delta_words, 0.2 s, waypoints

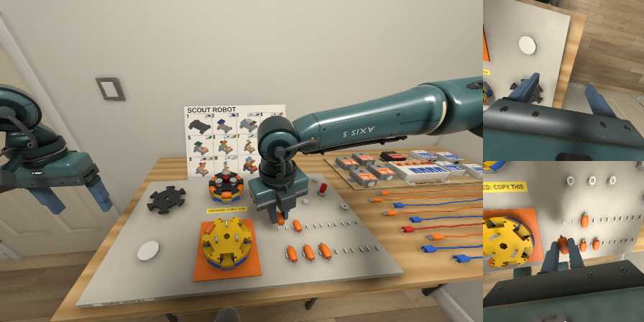R 89 315 256, 15 99 7, 95 -17 26, 19. L -347 268 244, 0 100 0, -100 0 -7, 90. Base. Head -4 32. Camera 426, 0 53 85, 100 0 0

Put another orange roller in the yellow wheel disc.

R left 58 up 1 near 19 tipaway 2 ccw 6 tipright 4 close 8 L right 0 tipaway 0 B500500500 E501501
